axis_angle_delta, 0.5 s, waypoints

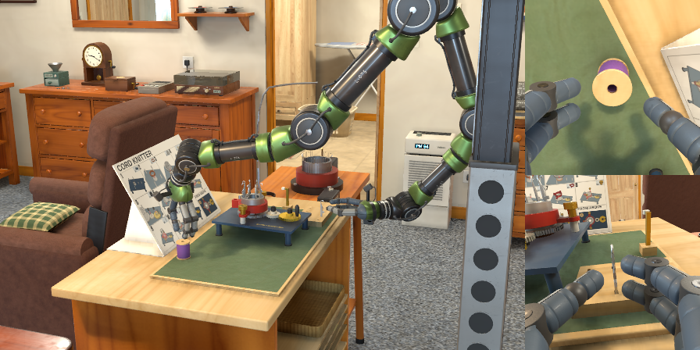R 365 -159 65, 100 -5 -3, -5 -100 0, 14, tips 0 -16 146, 12 15 147, -12 15 146. L 701 247 95, -2 2 -100, 82 -57 -3, 52, tips 0 35 146, 12 -34 147, -12 -34 147. Base. Camera -162 1936 795, 33 -90 -28, -94 -34 -1

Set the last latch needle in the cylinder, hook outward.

right position: 3.1 -0.2 -0.4; rotation: -0.11 0.92 -0.38 0.1; gripper: 1.4; thumb: 0.0 0.0 0.0; index: 0.0 -0.1 0.0; middle: 0.0 0.1 0.1
left position: 0.0 0.0 0.0; gripper: 5.2; thumb: 0.0 0.0 0.0; middle: 0.0 0.0 0.0
base: 0.0 0.0 0.0
